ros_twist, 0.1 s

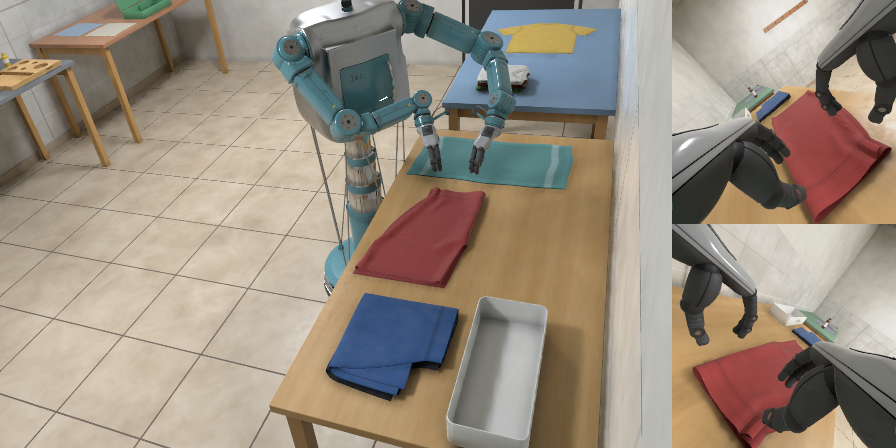R 410 75 927, 23 4 -97, 81 -57 17, 43, tips 15 18 125, 21 76 125, 4 76 125. L 509 161 928, -2 -22 -98, -53 83 -17, 44, tips 15 -17 125, 21 -76 125, 4 -76 125. Base. Camera 1817 -954 1971, -74 33 -58, 48 86 -13

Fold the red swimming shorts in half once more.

right_twist: {linear: {x: 0.000, y: 0.001, z: -0.087}, angular: {x: 0.00, y: 0.00, z: 0.00}}
right_gripper: {position: 0.044}
right_thumb: {thumb_x: 0.000, thumb_y: 0.000, thumb_z: 0.000}
right_index: {index_x: 0.000, index_y: 0.000, index_z: 0.000}
right_middle: {middle_x: 0.000, middle_y: 0.000, middle_z: 0.000}
left_twist: {linear: {x: -0.002, y: -0.004, z: -0.091}, angular: {x: 0.00, y: 0.00, z: 0.00}}
left_gripper: {position: 0.044}
left_thumb: {thumb_x: 0.000, thumb_y: 0.000, thumb_z: 0.000}
left_index: {index_x: 0.000, index_y: 0.000, index_z: 0.000}
left_middle: {middle_x: 0.000, middle_y: 0.000, middle_z: 0.000}
cmd_vel: {linear: {x: 0.000, y: 0.000}, angular: {z: 0.00}}
